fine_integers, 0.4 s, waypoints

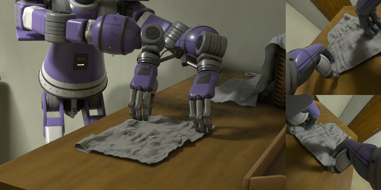R 637 74 943, 1 0 -100, 85 -53 1, 37, tips 15 21 124, 21 72 126, 4 72 125, -12 72 122. L 757 188 944, 14 12 -98, -75 66 -2, 37, tips 14 -20 124, 21 -72 126, 4 -72 125, -12 -73 122. Camera 1827 -322 1327, -92 30 -25, 30 95 4
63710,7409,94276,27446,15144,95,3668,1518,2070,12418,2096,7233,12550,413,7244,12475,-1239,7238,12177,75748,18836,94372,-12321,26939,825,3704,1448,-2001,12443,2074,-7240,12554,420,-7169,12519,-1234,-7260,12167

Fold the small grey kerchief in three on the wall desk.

64251,7127,93979,27483,15157,45,2562,1514,2562,12428,2094,6428,12551,414,6616,12571,-1238,6457,12178,76276,18554,93998,-12291,26818,608,2376,1530,-2553,12449,2076,-6355,12552,421,-6387,12520,-1234,-6478,12168
